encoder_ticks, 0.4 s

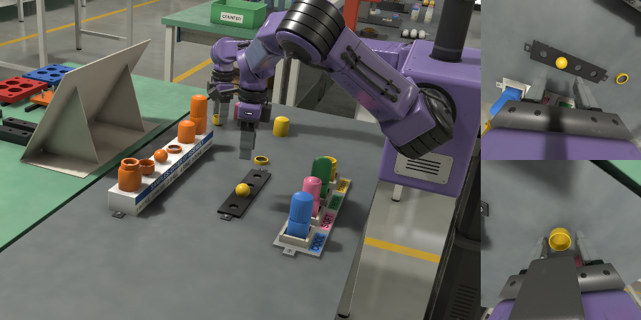R joints 86 26 78 39 -53 -95 5, 670 -305 29, 0 0 -100, 59 -80 0, 60. L joints 134 29 46 114 -38 -72 -86, 438 116 134, 0 0 -100, 21 -98 0, 52. Torso joints 704. Base. Camera 70 1294 682, 28 -86 -42, -93 -35 9
3031,2342,2940,2487,1447,966,2099,60,3578,2380,2572,3345,1612,1223,1064,52,704,0,0,2048

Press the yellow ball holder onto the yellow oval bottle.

3023,2338,2936,2480,1443,978,2092,60,3578,2380,2572,3345,1612,1223,1064,52,704,0,0,2048
